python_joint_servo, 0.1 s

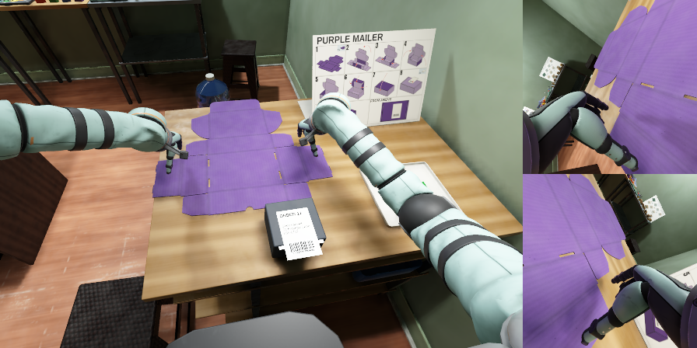R joints 46 31 -21 76 52 -86 33, 625 -257 866, -3 -19 -98, 97 22 -7, 61, tips 13 -10 103, 13 89 104, 5 36 63. L joints 95 40 -111 77 76 -45 73, 621 145 874, -2 18 -98, -96 26 6, 60, tips 13 10 103, 13 -88 104, 5 -37 62. Torso joints 267. Base. Head -10 46. Camera 126 -15 1387, 61 -12 -79, -17 -99 2
right.servo_j([0.800, 0.547, -0.375, 1.323, 0.914, -1.498, 0.579])
right.gripper.move(0.061)
right.move_thumb(0.013, -0.010, 0.103)
right.move_index(0.013, 0.089, 0.104)
right.move_middle(0.005, 0.036, 0.063)
left.servo_j([1.655, 0.695, -1.938, 1.339, 1.319, -0.788, 1.270])
left.gripper.move(0.060)
left.move_thumb(0.013, 0.010, 0.103)
left.move_index(0.013, -0.088, 0.104)
left.move_middle(0.005, -0.037, 0.062)
torso.move(0.267)
base.move(0.000, 0.000, 0.000)
head.move(-0.173, 0.802)

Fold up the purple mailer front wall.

right.servo_j([0.797, 0.547, -0.377, 1.327, 0.911, -1.495, 0.578])
right.gripper.move(0.060)
left.servo_j([1.634, 0.659, -1.933, 1.263, 1.350, -0.780, 1.231])
left.move_thumb(0.012, 0.011, 0.103)
left.move_index(0.012, -0.089, 0.104)
